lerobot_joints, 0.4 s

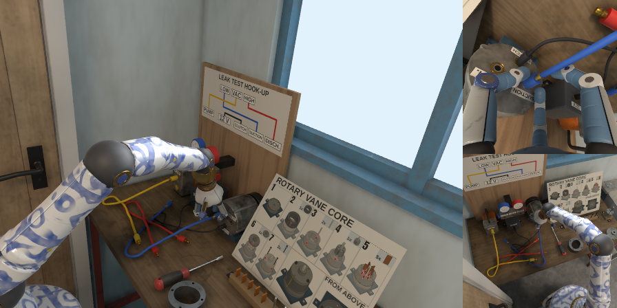R joints 28 38 35 83 -24 45 -81, 671 -35 889, 36 5 -93, -4 100 4, 34, tips 0 -25 146, 23 13 147, -21 12 147. Torso joints 417. Base. Camera -35 -638 1536, 72 56 -41, 65 -75 10
{"j1.pos": 28.3, "j2.pos": 38.1, "j3.pos": 35.3, "j4.pos": 83.1, "j5.pos": -24.1, "j6.pos": 44.6, "j7.pos": -80.8, "grip.pos": 24, "thumb_x.pos": 0.0, "thumb_y.pos": -24.7, "thumb_z.pos": 146.1, "index_x.pos": 22.6, "index_y.pos": 12.7, "index_z.pos": 146.8, "middle_x.pos": -20.5, "middle_y.pos": 12.1, "middle_z.pos": 146.6, "t1.pos": 417.3, "forward.pos": 0.0, "left.pos": 0.0, "turn_left.pos": 0.0}

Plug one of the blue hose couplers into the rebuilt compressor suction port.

{"j1.pos": 30.6, "j2.pos": 32.1, "j3.pos": 36.7, "j4.pos": 88.4, "j5.pos": -21.5, "j6.pos": 44.9, "j7.pos": -79.5, "grip.pos": 23, "thumb_x.pos": 0.0, "thumb_y.pos": -24.4, "thumb_z.pos": 146.7, "index_x.pos": 21.0, "index_y.pos": 11.9, "index_z.pos": 146.9, "middle_x.pos": -20.6, "middle_y.pos": 12.5, "middle_z.pos": 147.0, "t1.pos": 417.3, "forward.pos": 0.0, "left.pos": 0.0, "turn_left.pos": 0.0}
